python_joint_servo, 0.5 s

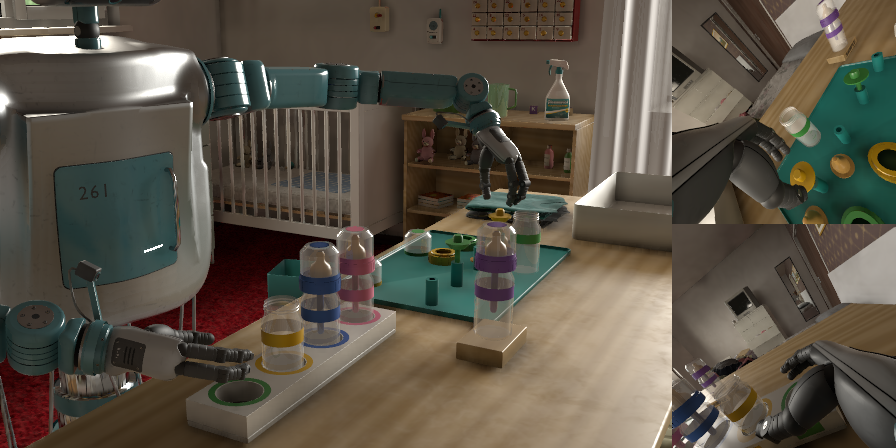R joints 39 49 -65 113 -20 -10 150, 474 -48 884, 6 96 -26, 100 -6 0, 72, tips 15 3 124, 22 90 125, 4 90 125. L joints 115 101 -108 54 121 -65 -61, 320 739 928, 0 0 -100, -99 10 0, 49, tips 15 -14 125, 22 -79 126, 4 -79 125. Torso joints 263. Base. Camera 1260 -578 1291, -71 66 -25, 68 73 -1
right.servo_j([0.678, 0.862, -1.137, 1.967, -0.358, -0.173, 2.622])
right.gripper.move(0.072)
right.move_thumb(0.015, 0.003, 0.124)
right.move_index(0.022, 0.090, 0.125)
right.move_middle(0.004, 0.090, 0.125)
left.servo_j([2.003, 1.765, -1.891, 0.934, 2.119, -1.138, -1.071])
left.gripper.move(0.049)
left.move_thumb(0.015, -0.014, 0.125)
left.move_index(0.022, -0.079, 0.126)
left.move_middle(0.004, -0.079, 0.125)
torso.move(0.263)
base.move(0.000, 0.000, 0.000)

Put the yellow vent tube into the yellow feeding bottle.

right.move_index(0.021, 0.089, 0.125)
left.servo_j([2.001, 1.757, -1.939, 0.922, 2.163, -1.108, -1.098])
left.gripper.move(0.025)
left.move_thumb(0.015, -0.025, 0.125)
left.move_index(0.022, -0.066, 0.126)
left.move_middle(0.004, -0.067, 0.125)
